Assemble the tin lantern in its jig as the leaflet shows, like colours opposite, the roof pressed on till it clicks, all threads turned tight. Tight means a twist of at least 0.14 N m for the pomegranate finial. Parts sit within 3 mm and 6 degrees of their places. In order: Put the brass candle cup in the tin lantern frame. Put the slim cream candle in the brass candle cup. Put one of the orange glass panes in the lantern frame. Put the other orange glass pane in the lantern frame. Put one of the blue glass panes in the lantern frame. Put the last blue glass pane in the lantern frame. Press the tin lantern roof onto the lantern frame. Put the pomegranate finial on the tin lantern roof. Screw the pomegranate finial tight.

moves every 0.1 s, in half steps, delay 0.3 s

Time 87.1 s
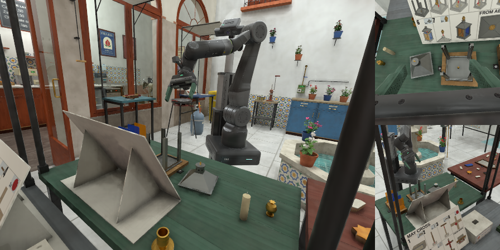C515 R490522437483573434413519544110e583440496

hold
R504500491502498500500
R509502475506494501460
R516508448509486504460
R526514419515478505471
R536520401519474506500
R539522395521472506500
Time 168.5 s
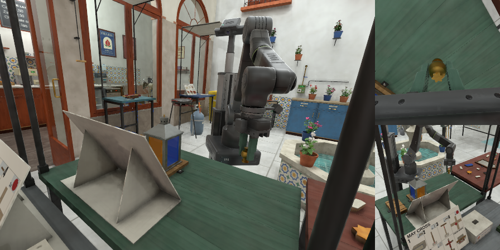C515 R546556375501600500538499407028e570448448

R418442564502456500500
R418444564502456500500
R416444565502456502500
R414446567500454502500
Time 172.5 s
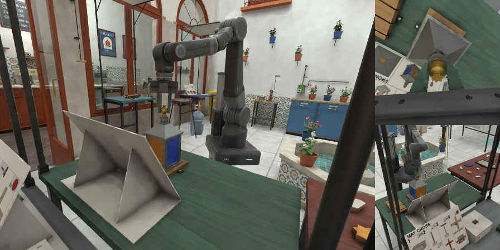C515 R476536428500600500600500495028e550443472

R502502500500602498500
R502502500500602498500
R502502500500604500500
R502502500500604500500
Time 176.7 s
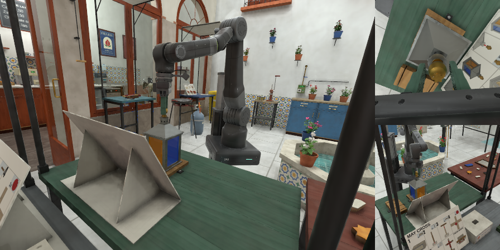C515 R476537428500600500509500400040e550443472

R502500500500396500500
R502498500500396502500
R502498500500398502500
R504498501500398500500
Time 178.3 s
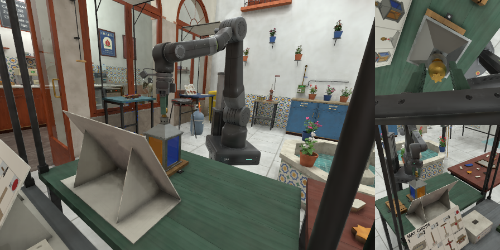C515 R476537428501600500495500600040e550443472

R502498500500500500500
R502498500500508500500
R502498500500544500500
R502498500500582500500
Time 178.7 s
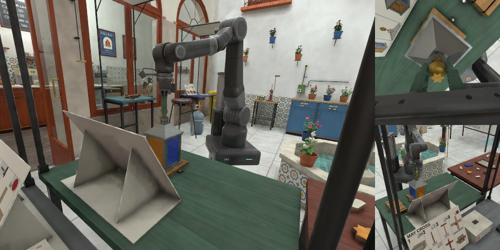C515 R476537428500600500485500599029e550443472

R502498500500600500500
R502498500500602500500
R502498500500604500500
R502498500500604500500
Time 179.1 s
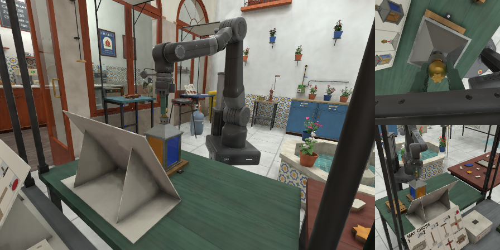C515 R476537428500600500517500599029e550443472

R502498500500602500500
R502498500500602500500
R502498500500604500500
R502498500500604498500
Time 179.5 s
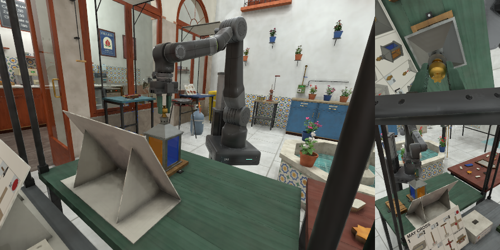C515 R476537428500600500582500558029e550443472

R502498500500604498500
R502498500500604498500
R502498500500602500500
R502498500500602500500
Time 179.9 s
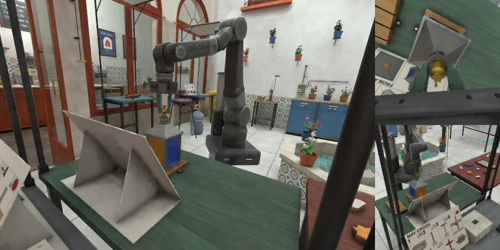C515 R476537428500600500600500494029e550443472

R502498500498604500500
R502498500498604500500
R502498500500604500500
R502498500500604500500
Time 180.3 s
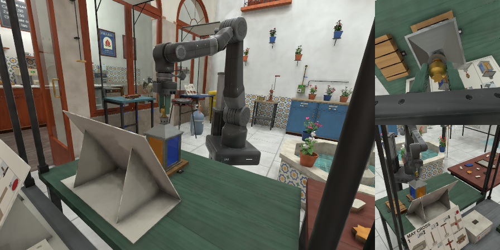C515 R476537428500600500559500420029e550443472

R502498500498602500500
R502498500498602500500
R502498500500604500500
R502498500500604500500
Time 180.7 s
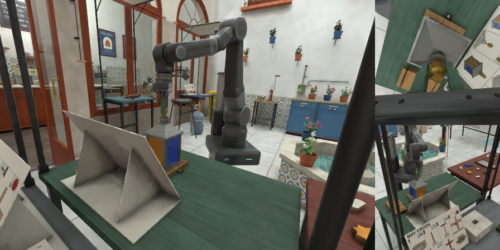C515 R476537428500600500485500401029e550443472

R502498500500602500500
R502498500500602500500
R502498500500604500500
R502498500500604500500
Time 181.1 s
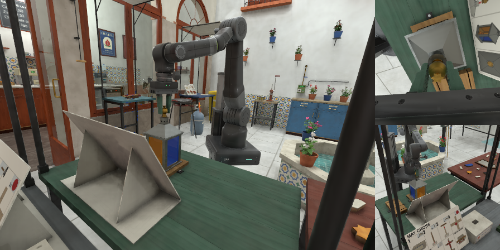C515 R476537428500600500420500440029e550443472

R502498500500604500500
R502498500500596500500
R502498500500560500500
hold
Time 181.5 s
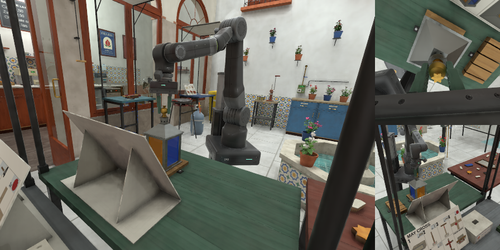C515 R476537428500600500401500514029e550443472

hold
R502498500500500500500
hold
R502498500500500500511
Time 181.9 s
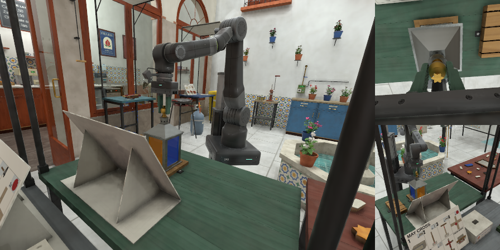C515 R476537428500600500417500556029e550443472

hold
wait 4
R504498503500492500500
R504498503500456500500
R502500500500418500500
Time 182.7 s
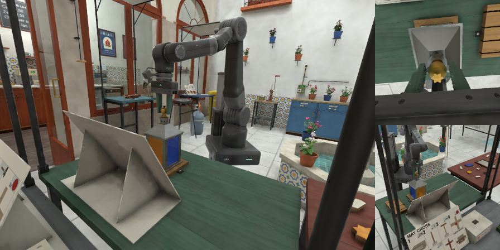C515 R476537428500600500417500556040e550443472

R502500500500402500500
R502498500500398500500
R502498500500396500500
R502498500498396500500
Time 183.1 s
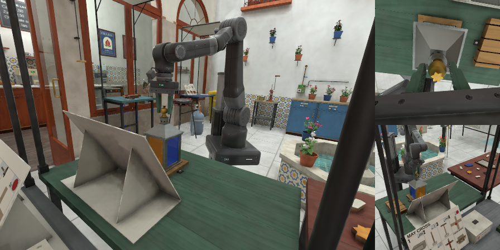C515 R476537428500600500404500527040e550443472

R504500501498398500500
R504498501500398502500
R502498500500396502500
R502498500500396500500
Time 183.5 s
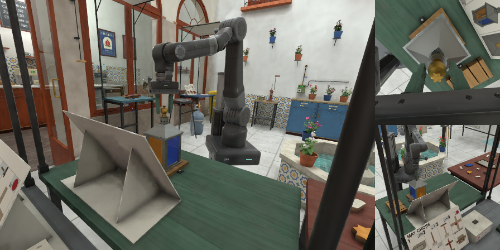C515 R476537428501600500412500452040e550443472

R502500500500398500500
R502500500500398500500
R502498500500396500500
R502498500500396500500
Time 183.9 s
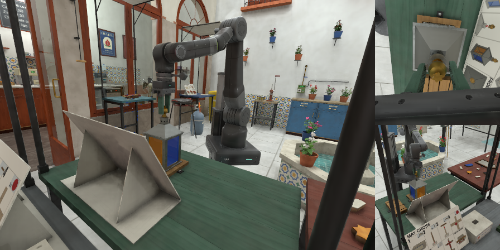C515 R476537428500600500471500404040e550443472

R502500500500398500500
R502500500500398502500
R502498502500396502500
R504498503500396500500
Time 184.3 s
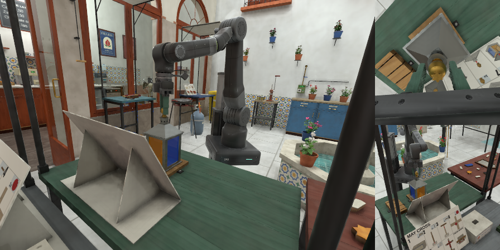C515 R476537428501600500547499412040e550443472

R502498500500398500500
R502498500500398500500
R504498501500396500500
R502500500500396502500
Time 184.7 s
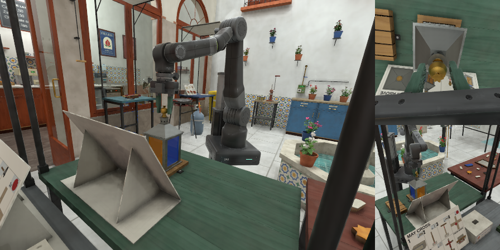C515 R476537428500600500595500470040e550443472

R502500500500398502500
R504498501500398500500
R504498501500396500500
R502498500500396500500
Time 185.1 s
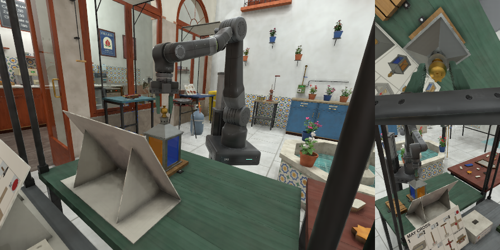C515 R476537428500600500589500546040e550443472

R502498500500398500500
R502500500498404500460
R502500500498440500500
hold
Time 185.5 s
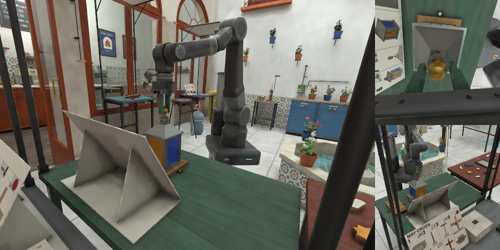C515 R476537428500600500531500595040e550443472

R502498500500498502500
hold
hold
R502498500500508500500
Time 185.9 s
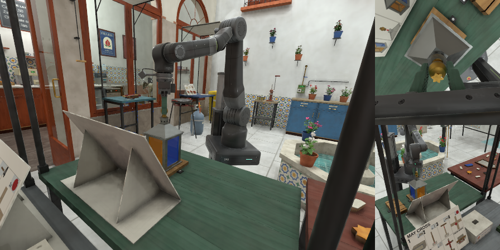C515 R476537428501600500486501599029e550443472

R502498500500544500500
R502498500500582500500
R502498500500598500500
R502498500500602500500
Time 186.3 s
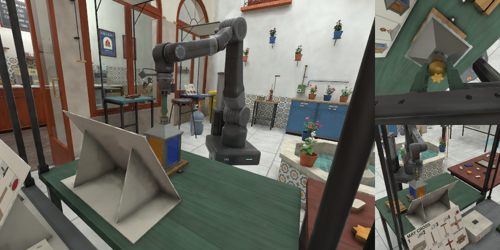C515 R476537428500600500488501599029e550443472

R502498500500604500500
R502498500500604498500
R502498500500602498500
R502498500500602498500
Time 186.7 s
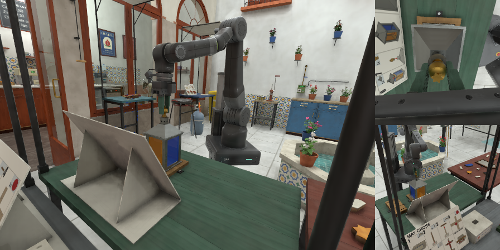C515 R476537428500600499545501589029e550443472

R502498500500604498500
R502498500500604498500
R502498500500604498500
R502498500500604498500
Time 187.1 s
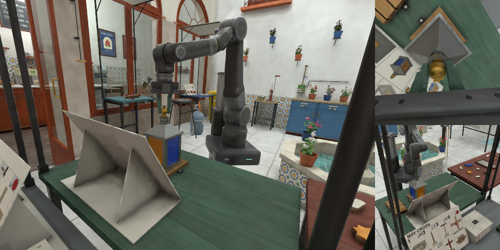C515 R476537428500600499597500523029e550443472

R502498500500604498500
R502498500500602498500
R502498500498602500500
R502498500498604500500
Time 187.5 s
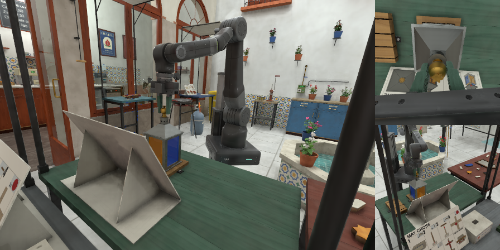C515 R476537428500600500585500447029e550443472

R502498500498604500500
R502498500498604500500
R502498500500604500500
R502498500500602500500
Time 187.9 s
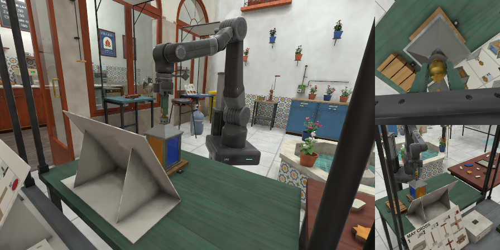C515 R476537428500600500524500403029e550443472

R502498500498602500500
R502498500500604500500
R502498500500604500500
R502498500500604500500
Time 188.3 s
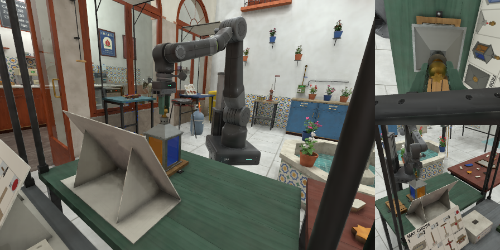C515 R476537428500600500449500414029e550443472

R502498500500604500500
R502498500500602500500
R502498500500602500500
R502498500500596500500
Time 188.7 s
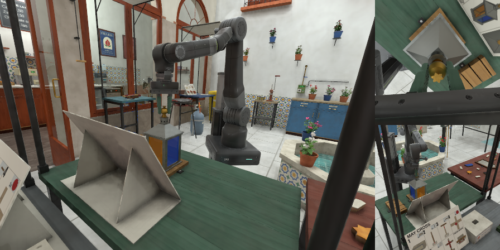C515 R476537428501600500403500475029e550443472

R502498500500560500500
R502498500500522500500
hold
hold
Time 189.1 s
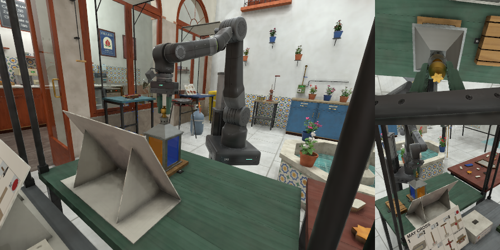C515 R476537428500600499409500541029e550443472

R502498500500500500511
hold
hold
hold
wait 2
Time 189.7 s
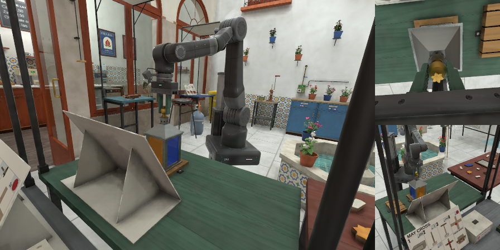C515 R476537428500600500418500557029e550443472

R504500503500492500500
R504500503500456500500
R502498500500418500500
R502498500500400500500
